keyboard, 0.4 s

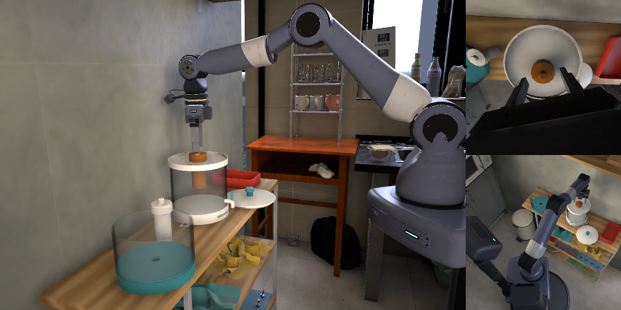R -108 210 1024, 0 100 0, 4 0 100, 66. Camera 424, 0 23 97, 100 2 0

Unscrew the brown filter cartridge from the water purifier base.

> a1 f26 s1 e4
